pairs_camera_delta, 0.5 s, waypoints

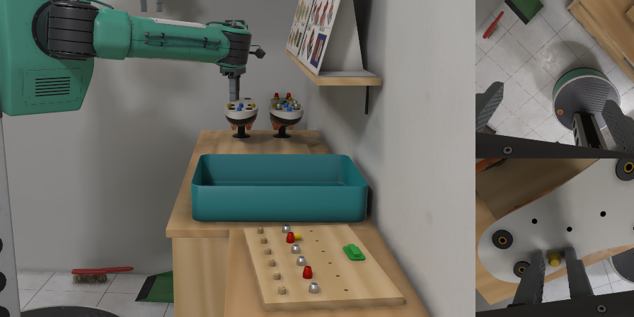R -11 -199 1907, 0 97 24, -28 23 -93, 23. L -299 -518 2033, 0 97 24, 55 20 -81, 110. Base. Camera 431, 0 -97 -24

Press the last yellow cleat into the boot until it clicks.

R: position x=-2 y=-38 z=-41 rotation rx=-0.1 ry=+0.0 rz=+0.1 | L: position x=+0 y=+0 z=+0 rotation rx=+0.1 ry=+0.0 rz=+0.0 | base forward=+0 left=+0 turn_left=+0.0
